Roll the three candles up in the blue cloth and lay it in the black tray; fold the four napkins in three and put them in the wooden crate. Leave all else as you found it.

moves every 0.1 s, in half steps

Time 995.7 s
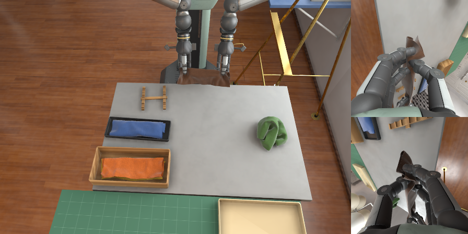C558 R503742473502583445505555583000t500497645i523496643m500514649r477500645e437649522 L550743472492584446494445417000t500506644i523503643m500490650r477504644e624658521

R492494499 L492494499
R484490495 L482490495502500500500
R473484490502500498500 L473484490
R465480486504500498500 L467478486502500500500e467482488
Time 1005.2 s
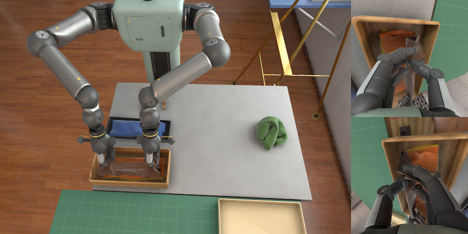C558 R418752357503593463507537593000t500497645i523496643m500514649r477499645e370662439 L464753358493593464494463407000t500506644i523503643m500490650r477504644e530664422

R501512514512500501500 L501512514512500499500
R503510512512500501500 L503512512512500499500
R501512512514500499500 L503512512514500499500e482506497
R501512512516500499500 L503510512516500499500e478506498
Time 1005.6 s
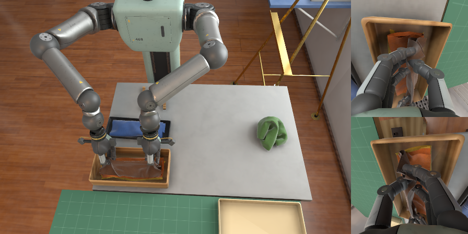C558 R418755359503595470507529595000t500497645i523496643m500514649r477499645e373663437 L464756360493596472493471404000t500506644i523503643m500490650r477504644e527665421

R501512510516500499500 L501510510516500499500e478510498
R501510508514500499500 L503510508514500499500
R500508506512500499500 L502508506512500499500
R500506506510500499500 L500506506508500499500
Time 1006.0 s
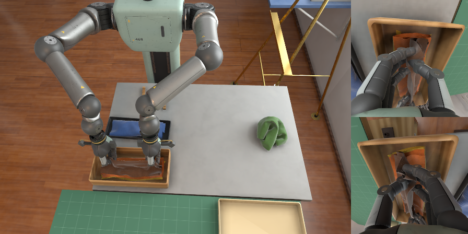C558 R418758361504598482507517598000t500497644i523496643m500514649r477500645e378665435 L464759362494598484493483402000t500506644i523503643m500490650r477504644e523667421

R500504504506500500500 L500504504506498500500
hold
hold
R500498504 L502498504
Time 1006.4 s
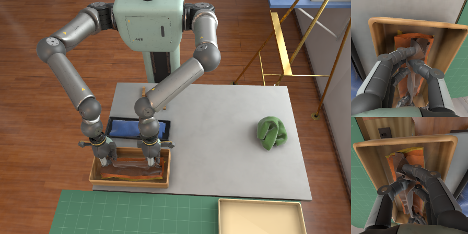C558 R418759361504599485507515599000t500497644i523496643m500514649r477500645e379666434 L464760363494599486494486401000t500506644i523503643m500490650r477504644e522667421

hold
hold
R500498500502500500500t500515492
Rt500511494i500502501m500484494r500499499 L502498500t500490495i500498501m500514494r500499500
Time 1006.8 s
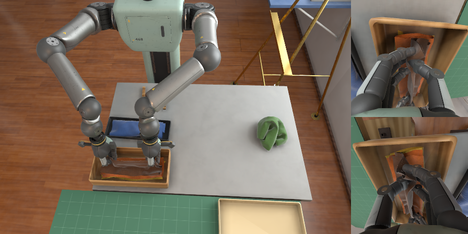C558 R418759362504599485507514599000t500497644i523496643m500514649r477500645e379666434 L464760363494599486494486401000t500506644i523503643m500490650r477504644e522667421

R502498500t500500498i500508502m500490496r500505501 L502498498502500502500t500499499i500491503m500506496r500491502
R502498500t500497500i500508503m500491497r500505502 Lt500501501m500505497r500490503
R502496498502500500500t500492501i500510503m500494498r500508502 L502498500t500506501i500489503m500501497r500488502
R502496498t500495501i500505502m500493497r500504501 L500496498t500504501i500495502m500503497r500494501
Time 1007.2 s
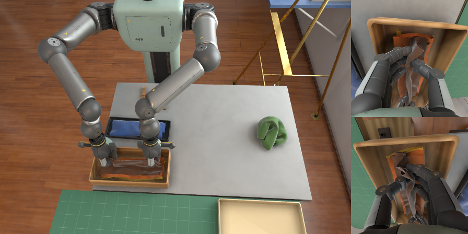C558 R418759361504599487507513599000t500493645i523504646m500511648r477505646e380666434 L465760362494599487494487401000t500508645i523495646m500490648r477495646e522668421

R502496500502500500500t500492500i500506501m500497497r500505500 L500496498502502500500t500507501i500494501m500499497r500494500
R500494500t500496500i500502500m500497497r500501500 L502494500t500503500i500498500m500500499r500498500
R500492500t500493500i500505500m500501498r500504500 L502492502t500504500i500495500m500496500r500496500
R500490502t500498500i500503500m500503500 L502490502t500501500i500498500m500498501r500498500
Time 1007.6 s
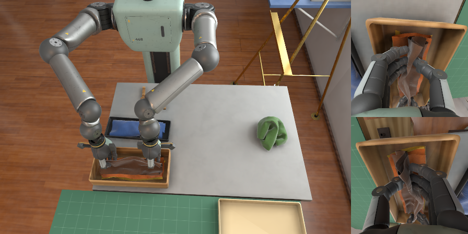C558 R418758360504599488507512599003t500487645i523509647m500507645r477509646e382666433 L464759361494599489493488401005t500513645i523490647m500490646r477490646e521667421

R500490504t500497500i500505500m500507502r500506500 L500490504t500504500i500495500m500495501r500495500
R500490504t500500499i500503500m500505502r500503500 L500490504t500501500i500498500m500498500r500498500
R500490504t500497500i500505500m500506501r500505500 L500490504t500504500i500496500m500495500r500495500
R502490504t500499500i500502500m500502500r500502500 L502492502t500501500i500499500m500498500r500499500
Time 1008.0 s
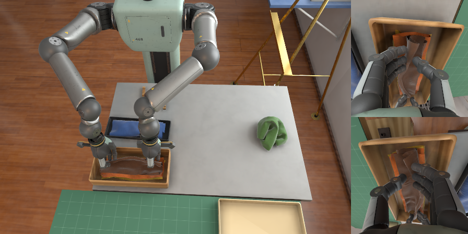C558 R418756360504599488507512599011t500485645i523513647m500513647r477514646e381665434 L464757362494599488493488401012t500516645i523486647m500486646r477486646e521666421

R502492504t500496500i500505500m500505500r500504500 L502494502t500504500i500496500m500496500r500496500
Rt500493500i500506500m500506500r500506500 L502494504t500506500i500494500m500494500r500494500
R500496502t500494500m500506500
hold
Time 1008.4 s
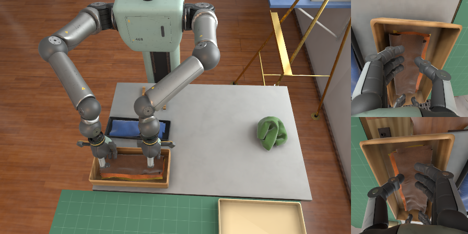C558 R419755361504599488507512599023t500479645i523519647m500519647r477519646e381664434 L465756362494599488493488401022t500521645i523481647m500480646r477480646e521666421

hold
Ri500501500
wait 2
L500498502
R502498504
hold
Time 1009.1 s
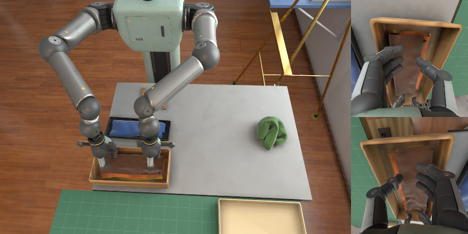C558 R419755361504599488507512599026t500478645i523521647m500521647r477521646e381664434 L464756362494599488493488401026t500522645i523479647m500479647r477479646e521666421

hold
hold
R500484504498500500500r500501500 L502486504496498500500t500501500
R500466506496500500500t500499500i500501500m500501500 L500472506494498500500i500499500m500499500r500499500
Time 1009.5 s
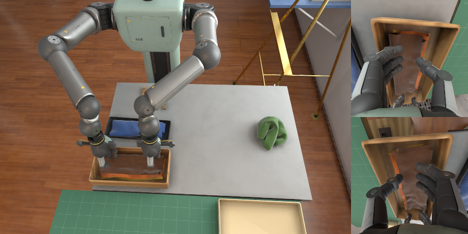C558 R419753361504599487507513599026t500478645i523521647m500521647r477521647e381664434 L465754362494599487494486401026t500523645i523479647m500479647r477479646e522665421

R503446510494500500500r500501500 L501456510490500501500
R501436512492500501500t500498500i500502500m500501500r500501500 L503446512486500501500t500501500i500499500m500499500
R501426514492500501500m500501500r500502500 L509440513484500501500t500502500i500498500m500499500r500499500
R501426514492500499500m500501500 L517442517482498501500i500499500
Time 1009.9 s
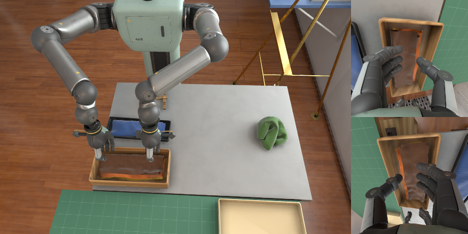C558 R419739363504598481507519598029t500476645i523523647m500522647r477522647e377656438 L465743364493597476494476403028t500524645i523478647m500478647r477478647e528659423

R501442516493500488500t500499500i500501500m500501500e468476524 L538456519486498501500t500504500i500497500m500497500r500497500
R499460516496502476500t500499500i500501500m500501500r500501500 L558472524490500501500t500501500i500499500m500499500r500499500
R497472518498502468500t500499500m500501500 L572482527492500501500t500504500i500496500m500496500r500496500e580486522
R497478518497500466500t500499500i500501500m500501500r500501500 L580488526492500501500t500501500i500499500m500499500r500499500e584488528
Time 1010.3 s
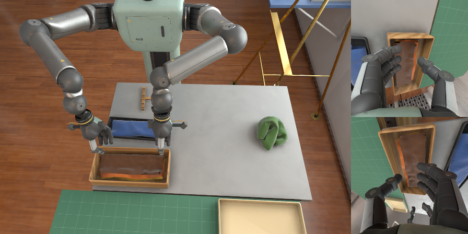C558 R419731366522595478511520597031t500475645i523524647m500523647r477524647e366654445 L479737368493594468495468406034t500527645i523475647m500475647r477475647e543654428

R497480518497502466500t500499500m500501500 L584490530494500500500t500504500i500496500m500496500r500496500
R499480520497502466500t500499500i500501500m500501500r500501500 L586490530494500500500t500501500i500499500m500499500r500499500
R499480520498500468500 L584492528494500500500t500504500i500496500m500496500r500496500
R497482518498500468500t500499500i500501500m500501500r500501500 L584492530494500500500t500501500i500499500m500499500r500499500
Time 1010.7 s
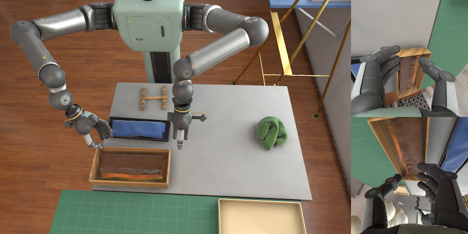C558 R419726370543587475517519597033t500474645i523525647m500524647r477524647e351661452 L497735374492593463495463407039t500529645i523472647m500472647r477472647e563653435

R499484516497502466500 L582492530492500501500t500504500i500496500m500496500r500496500
R499484518497502466500t500499500m500501500r500501500 L584492530492500499500t500501500i500499500m500499500r500499500
R499484516498500468500 L583496532494500498500t500504500i500496500m500496500r500496500e574514555
R499486516498500468500 L583496532494500500500t500501500i500499500m500499500r500499500e571518559
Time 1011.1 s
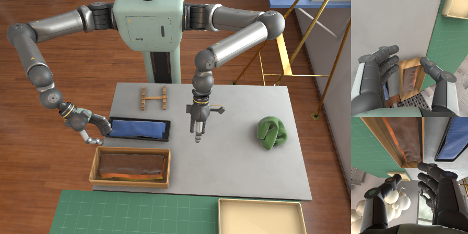C558 R419723373563573474522516596034t500473645i523525647m500525647r477525647e341669460 L515734380492590458495457410045t500532645i523469647m500470647r477469647e580656447

R499490514498502472500 L583498534496500500500t500504500i500496500m500496500r500496500e565524559
R499492514498502476500t500499500i500501500m500501500r500501500 L583498534496500498500t500501500i500499500m500499500r500499500
R503492512498500476500 L581500536t500504500i500496500m500496500r500496500
R503494512498500476500 L579504536498498498500t500501500i500499500m500499500r500499500
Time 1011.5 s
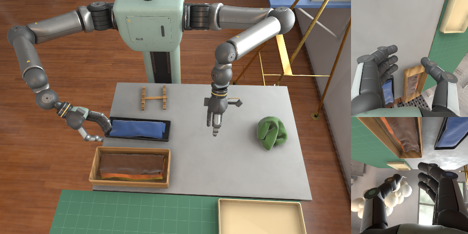C558 R420721375575560472526512596036t500473645i523526647m500526647r477526647e334676466 L533734387492589455495454411050t500534645i523467647m500467647r477467647e595663462

R501496512498502476500 L579504536496498498500t500504500i500496500m500496500r500496500
R501496512498502476500t500499500i500501500m500501500 L579502538t500501500i500499500m500499500r500499500
R501496512498500478500 L579502538498498498500t500505500i500496500m500496500r500496500
R501498510498500478500t500499500r500501500 L579504536498498498500t500502500i500499500m500499500r500499500
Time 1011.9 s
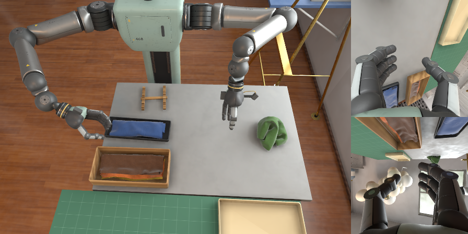C558 R420720377584546471528509595037t500472645i523526647m500527647r477526647e330683471 L550735395494588452495452412055t500537645i523464647m500464647r477464647e605674478

R503498510498502476500 L579506536498500498500t500505500i500496500m500496500r500496500
R503498510498502476500 L579504538498500498500t500501500i500499500m500499500r500499500
R503496512496500476500 L579502538496498498500t500504500i500496500m500496500r500496500
R501496512498500478500t500499500i500501500m500501500r500501500 L579504536496498498500t500501500i500499500m500499500r500499500
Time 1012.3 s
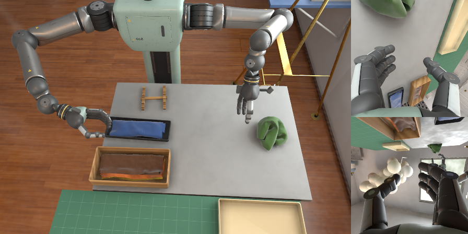C558 R421720379590530469530505595037t500472645i523527647m500527647r477527647e328689476 L568736402495586450495450414060t500540645i523462647m500462647r477462647e610688494

R501496512498502478500 L579504536t500505500i500496500m500495500r500496500
R501496510498502476500 L577504536498500498500t500502500i500499500m500499500r500499500e501540566
R503498510498500478500e497518508 L571504535496498498500t500505500i500496500m500496500r500496500e497526562
R503498510499500480500t500499500 L563504531t500501500i500498500m500499500r500498500e496514554
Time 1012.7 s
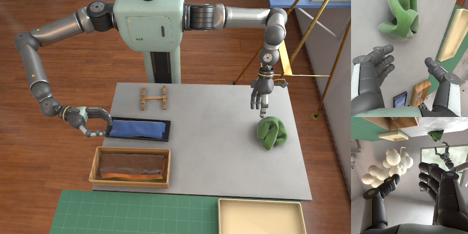C558 R421718381594515468532501595039t500471645i523527647m500527647r477528647e327694479 L584737409496585448495448415066t500543645i523459647m500459647r477459647e610698509

R501496508497500486500 L550500524498500498500t500504500i500495500m500495500r500495500e497500538
R500500506499500490500 L535500517t500507500i500493500m500493500r500493500e498496528
R500498504500500494500 L517498509t500509500i500492500m500492500r500492500
L504498504m500494500
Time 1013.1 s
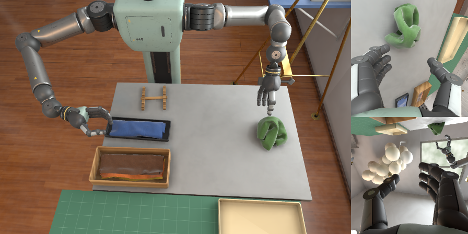C558 R422718382594509468532500595040t500470645i523527647m500527647r477528647e327696479 L591737412496585447495447415080t500549645i523452647m500452647r477452647e610698516

R498500502
hold
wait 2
L498498500
R498498500 L496498500
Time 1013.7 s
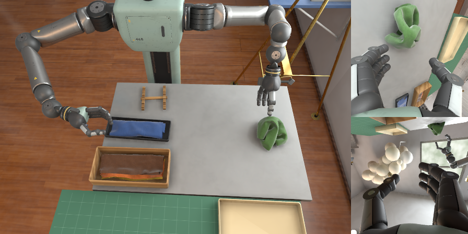C558 R421718382594509468532500595040t500470645i523527647m500527647r477528647e327696479 L591737412496585447495447415085t500552645i523450647m500450647r477450647e610698516

hold
hold
hold
L504502500
L508508497502500500500e502486494
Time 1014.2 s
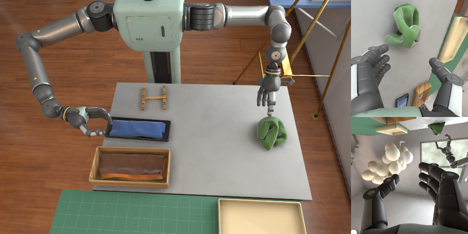C558 R421718381594509468532500595040t500470645i523527647m500527647r477528647e327696479 L591738412496585448495448415085t500552645i523450647m500450647r477450647e610698516

L514514493504500500500e503476490
L517518489506500500500e503476488
L521522488508498499500e503480484
L523524486508500497500e504476476
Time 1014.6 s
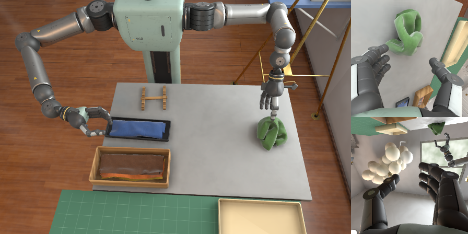C558 R421718381594509468532500595040t500470645i523527647m500527647r477528647e327696479 L595742409497588452495452412085t500552645i523450647m500450647r477450647e610693514

L521528486508500497500e502482478
L517528487508500499500e502486476
L515528487508500499500
L511530487506500500500
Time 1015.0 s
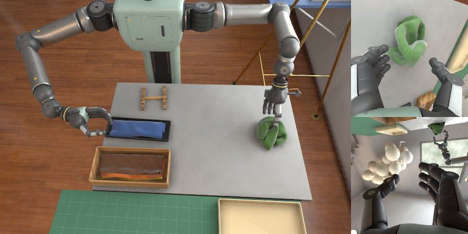C558 R421718381594509468532500595040t500470645i523527647m500527647r477528647e327696479 L599749406497591458494458410085t500552645i523450647m500450647r477450647e611690508

L509532487506500498500
L505532488506500498500
L503530488506498500500
L503528490506498500500
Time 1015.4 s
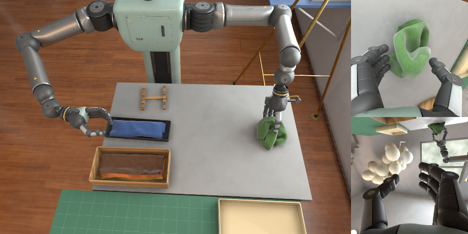C558 R421718381594509468532500595040t500470645i523527647m500527647r477528647e327696479 L600756403498593462495462408085t500552645i523450647m500450647r477450647e611689503

L501520492504500500500
L502512494
L500506500502500500500
hold
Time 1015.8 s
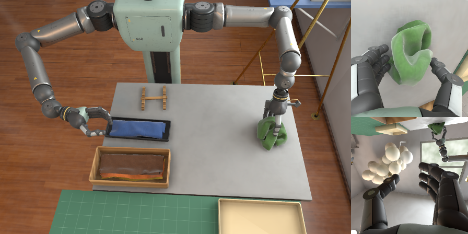C558 R421718381594509468532500595040t500470645i523527647m500527647r477528647e327696479 L601759401498593464494464407085t500552645i523450647m500450647r477450647e611689500

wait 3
Lt500496500i500503500m500503500r500503500
Lt500494500i500504500m500504500r500505500
L500496502m500504500
Li500504500m500505500r500505500
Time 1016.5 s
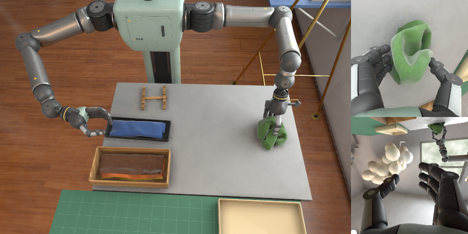C558 R421718381594509468532500595040t500470645i523527647m500527647r477528647e327696479 L601759401498593464494464407076t500547645i523453647m500453647r477454647e611689500

Li500504500m500505500r500505500
Li500504500m500505500r500505500
L498498500t500498500i500505500m500505500r500505500
Lt500497500i500505500m500505500r500505500
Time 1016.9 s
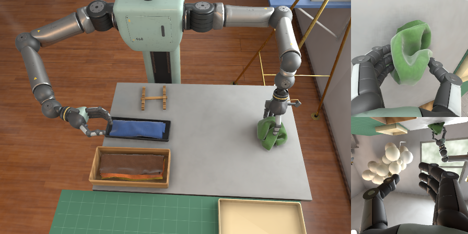C558 R421718381594509468532500595040t500470645i523527647m500527647r477528647e327696479 L601759401498593464494464407069t500546645i523458647m500459647r477460647e611689500

Li500505500m500505500r500505500
Lt500496500i500505500m500505500r500505500
Lt500496500i500505500m500505500r500505500
Lt500496500i500505500m500505500r500505500
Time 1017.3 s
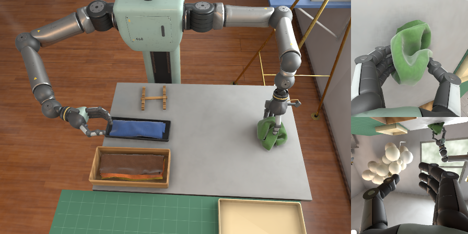C558 R421718381594509468532500595040t500470645i523527647m500527647r477528647e327696479 L601759401498593464494464407060t500542645i523464647m500465647r477465647e611689500

Lt500495500i500505500m500505500r500505500
Li500505500m500505500r500505500
Lt500495500i500506500m500505500r500505500
Lt500495500i500506500m500506500r500505500
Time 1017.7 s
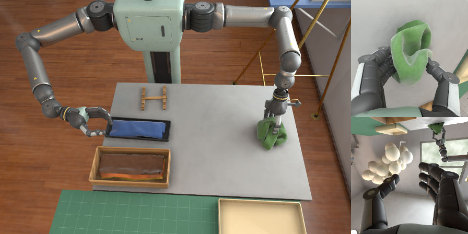C558 R421718381594509468532500595040t500470645i523527647m500527647r477528647e327696479 L601759401498593464494464407050t500538645i523470647m500470647r477471647e611689500

Lt500495500i500506500m500506500r500505500
Lt500494500i500506500m500506500r500505500
Lt500494500i500506500m500506500r500505500
Lt500494500i500506500m500506500r500505500
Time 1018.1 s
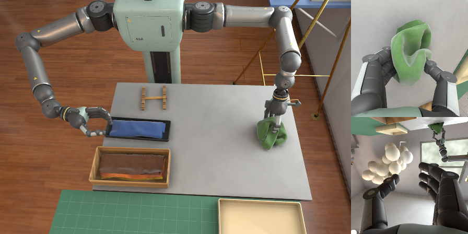C558 R421718381594509468532500595040t500470645i523527647m500527647r477528647e327696479 L601759401498593464494464407037t500532646i523477647m500478647r477477647e611689500

Lt500494500i500506500m500506500r500505500
Lt500494500i500506500m500506500r500505500
Lt500494500i500506500m500506500r500505500
Lt500494500i500506500m500506500r500505500
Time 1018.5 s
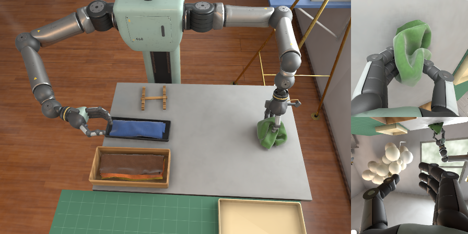C558 R421718381594509468532500595040t500470645i523527647m500527647r477528647e327696479 L601759401498593464494464407023t500525646i523484647m500484647r477482647e611689500

Lt500493500i500506500m500506500r500505500
Lt500493500i500506500m500506500r500506500
Lt500493500i500506500m500506500r500506500
Lt500493500i500506500m500506500r500506500
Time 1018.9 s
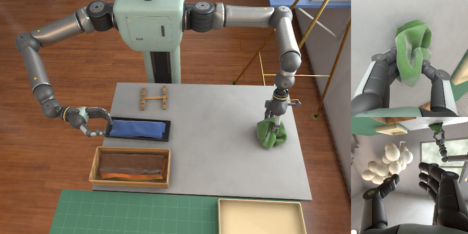C558 R421718381594509468532500595040t500470645i523527647m500527647r477528647e327696479 L601759401498593464494464407009t500518646i523491647m500491647r477489647e611689500

Lt500493499i500506499m500506499r500506499
Lt500493499i500507499m500506499r500506499
Lt500494500i500506500m500506500r500505500
Lt500494500i500505500m500505500r500505500
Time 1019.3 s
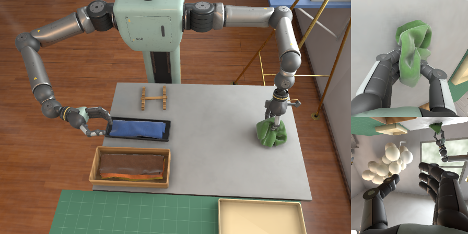C558 R421718381594509468532500595040t500470645i523527647m500527647r477528647e327696479 L601759401498593464494464407000t500513646i523497647m500495647r477494646e611689500

Lt500494499r500505500
Li500502499m500505498r500502499
Lt500488495i500505498m500509496r500504498
Lt500482491i500508496m500513494r500506496
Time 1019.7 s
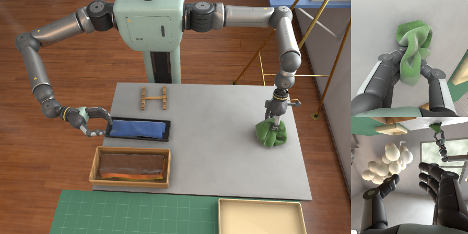C558 R421718381594509468532500595040t500470645i523527647m500527647r477528647e327696479 L601759401498593464494464407000t500512646i523501646m500494649r477499646e611689500

Lt500481490i500508496m500514494r500507497
L500496502
hold
L498496502t500484492
L498496502
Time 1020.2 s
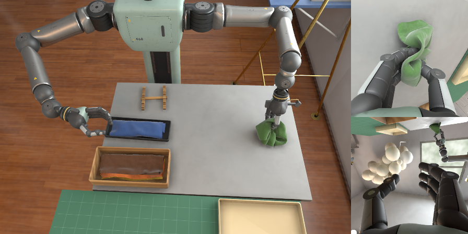C558 R421718381594509468532500595040t500470645i523527647m500527647r477528647e327696479 L601759401498593464494464407000t500509644i523506643m500493649r477504643e611689500

hold
L500496502
hold
L498496502
L498494502
hold
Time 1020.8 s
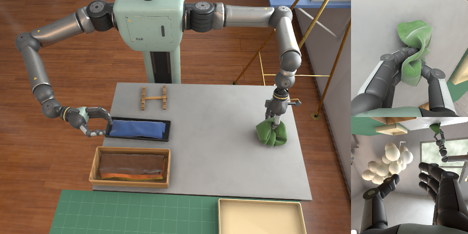C558 R421718381594509468532500595040t500470645i523527647m500527647r477528647e327696479 L601758401498593464494464407000t500508644i523506643m500492649r477504643e611689500

hold
L500496502
hold
L498496502
L498496502
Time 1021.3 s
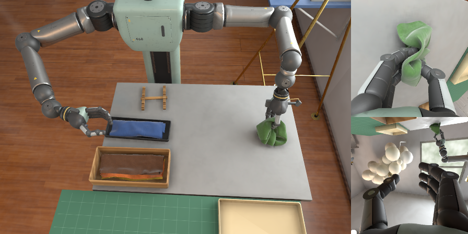C558 R421718381594509468532500595040t500470645i523527647m500527647r477528647e327696479 L601758401498593464494464407000t500508644i523506643m500492649r477504643e611689500

hold
hold
hold
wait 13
L496486500496502502500
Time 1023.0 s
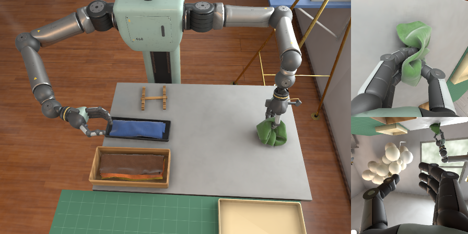C558 R421718381594509468532500595040t500470645i523527647m500527647r477528647e327696479 L601757401497593464494464407000t500508644i523506643m500492649r477504643e611689500

L492474501492502505500
L490462503488504507500
L486452503487504509500
L482444499483506511500
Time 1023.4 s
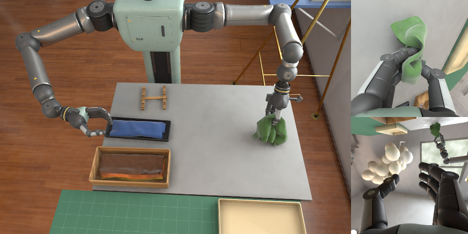C558 R421718381594509468532500595040t500470645i523527647m500527647r477528647e327696479 L599750401492590457494457410000t500508644i523506643m500492649r477504643e611689505

L478442498483506513500
L470442496487506511500
L461444493493506511500
R498500502 L459448491495506510500e501502484
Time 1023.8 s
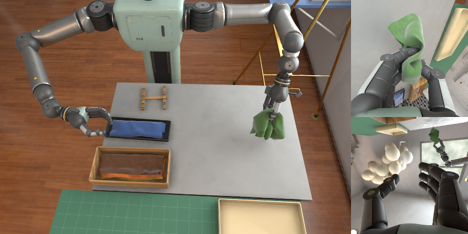C558 R421718381594509468532500595040t500470645i523527647m500527647r477528647e327696479 L591736400482584449494448415000t500508644i523506643m500492649r477504643e611689508

L457450491495506508500e501502484
L457448491495506508500e501498482
L457448491495506510500
L457450491495506510500
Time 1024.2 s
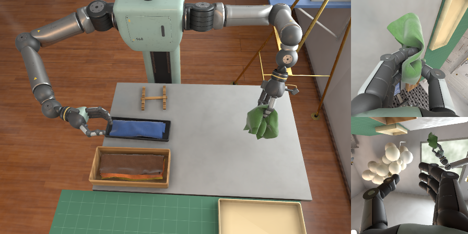C558 R421719382594509468532500595040t500470645i523527647m500527647r477528647e327696479 L582726397474581447494444417000t500508644i523506643m500492649r477504643e611689505

L457450491493508511500
L457450491493508509500
L455450491495506508500
L453452491495506510500
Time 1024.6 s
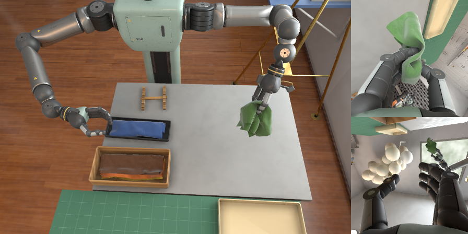C558 R421718382594509468532500595040t500470645i523527647m500527647r477528647e327696479 L572715395466576445494440420000t500508644i523506643m500492649r477504643e611688502

L451454492495506510500
L451454492498504506500
L449456492502504504500
L447458490502504504500
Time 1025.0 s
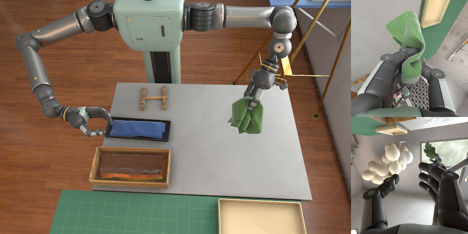C558 R421718382594509468532500595040t500470645i523527647m500527647r477528647e327696479 L561706393460574446494440421000t500508644i523506643m500492649r477504643e610685495

L447460490504502504500
L447460490504502504500
L445462490504504504500
L445462490502504504500
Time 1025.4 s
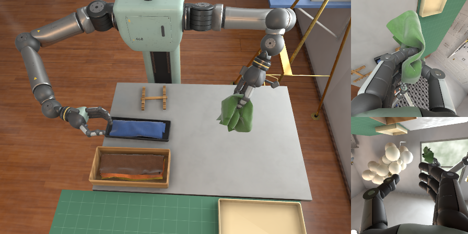C558 R421719381594509468532500595040t500470645i523527647m500527647r477528647e327696479 L550698390457575449494442419000t500508644i523506643m500492649r477504643e608681485

L445464490502502504500e485474457
L445462490504502504500e483470455
L445460490504502504500e481466457
L445462490504504504500e481464463
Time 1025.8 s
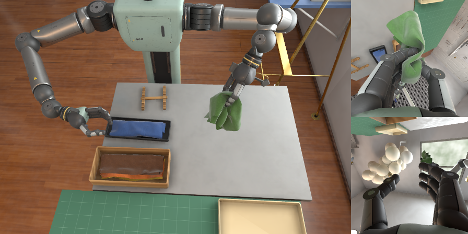C558 R421719381594509468532500595040t500470645i523527647m500527647r477528647e327696480 L538690388454575452494444417000t500508644i523507643m500492649r477504643e605674476

R500498502 L445462492502504504500e480458469
L445464492502502504500e478456474
L443466490502502504500e476454476
L443468488504502504500e474454474
